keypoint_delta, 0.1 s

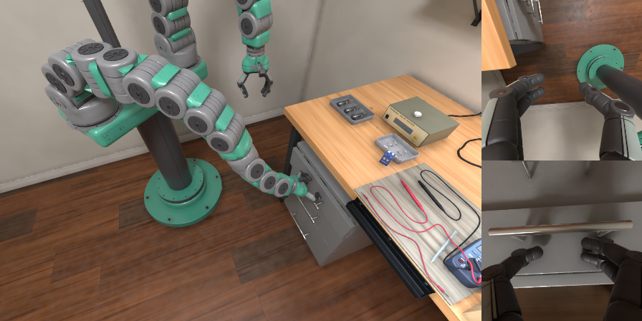R 275 792 496, 75 59 29, -35 -1 94, 53, tips 0 -35 133, 12 34 134, -12 35 134. L 36 478 728, 0 100 0, -98 0 -20, 52, tips 0 35 145, 12 -34 147, -12 -34 147. Camera 841, -3 77 64, 100 4 0

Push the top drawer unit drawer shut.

R513501505502495504505496496t500500500i500500500m500501501 L500500500496500499505500501t500500500i500499500m500500500
